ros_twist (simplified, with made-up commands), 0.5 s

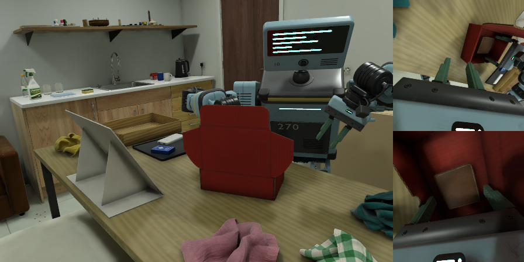R 598 -184 62, 2 13 -99, 99 -17 0, 105. L 613 97 180, -3 -50 -87, -7 -86 50, 35. Base. Camera 1561 56 475, -90 -35 -27, -35 93 -6

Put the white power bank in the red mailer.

right_twist: {linear: {x: -0.035, y: -0.166, z: 0.126}, angular: {x: 0.00, y: 0.00, z: -0.62}}
right_gripper: {position: 0.105}
left_twist: {linear: {x: 0.000, y: 0.000, z: 0.000}, angular: {x: 0.00, y: 0.00, z: 0.00}}
left_gripper: {position: 0.035}
cmd_vel: {linear: {x: 0.000, y: 0.000}, angular: {z: 0.000}}
